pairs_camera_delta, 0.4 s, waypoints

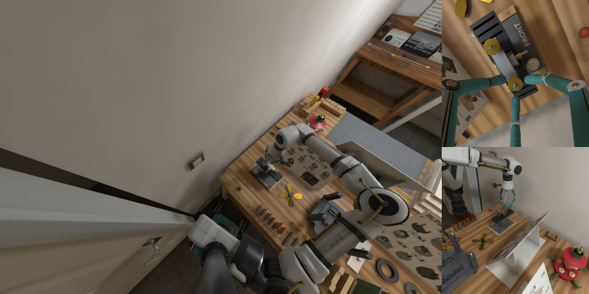R 290 88 909, 0 46 89, -95 -27 14, 34, tips 0 -24 200, 20 12 199, -20 12 199. Base. Camera 1023, 0 -47 -88

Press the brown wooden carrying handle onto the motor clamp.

position x=+0 y=-8 z=-16 rotation rx=-0.1 ry=+0.0 rz=+0.0 grip=-1 thumb thumb_x=+0 thumb_y=+0 thumb_z=+0 index index_x=+0 index_y=+0 index_z=+0 middle middle_x=+0 middle_y=+1 middle_z=+0 | base forward=+0 left=+0 turn_left=+0.0
